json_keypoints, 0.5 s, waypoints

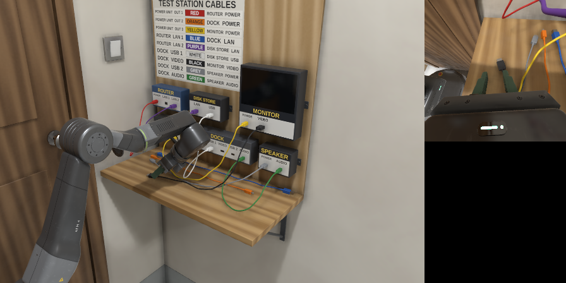R 589 108 836, -15 69 -71, 98 22 1, 34. Base. Camera -201 -777 1426, 72 58 -37, 63 -78 0
{"arm": {"points": [606.7, 26.0, 921.0, 563.1, 102.6, 835.3, 615.5, 114.3, 835.9]}, "base": [0.0, 0.0, 0.000]}

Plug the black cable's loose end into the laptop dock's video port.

{"arm": {"points": [620.0, 47.8, 924.8, 575.3, 123.9, 839.2, 627.5, 136.4, 839.8]}, "base": [0.1, 0.0, 0.000]}
